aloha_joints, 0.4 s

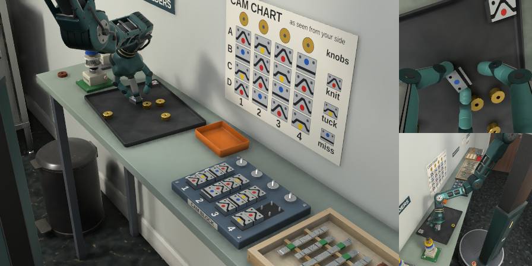R joints -74 21 59 35 -73 75, 168 455 24, 18 19 -97, 96 -26 12, 42, tips 0 -29 153, 25 14 153, -26 15 153. Torso joints 824. Base. Camera 462 -976 729, -7 86 -50, 100 7 -1
[-1.285, 0.371, 1.038, 0.612, -1.269, 1.311, 0.29, 0.000, -0.029, 0.153, 0.025, 0.014, 0.153, -0.026, 0.015, 0.153, 0.824, 0.000, 0.000, 0.000]

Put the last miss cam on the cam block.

[-1.284, 0.369, 1.038, 0.611, -1.269, 1.309, 0.04, 0.000, -0.015, 0.147, 0.008, 0.004, 0.145, -0.008, 0.004, 0.145, 0.824, 0.000, 0.000, 0.000]
